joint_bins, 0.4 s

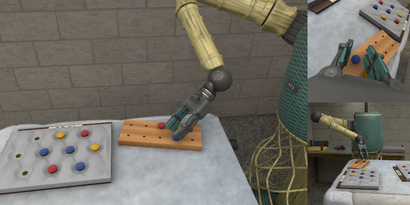R joints 109 30 57 137 -151 -64 -75, 611 43 76, 69 33 -65, 43 -90 0, 40. Torso joints 773. Camera 750 689 681, -7 -80 -60, -100 9 0

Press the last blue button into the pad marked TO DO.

123 126 125 126 121 127 131 92 128
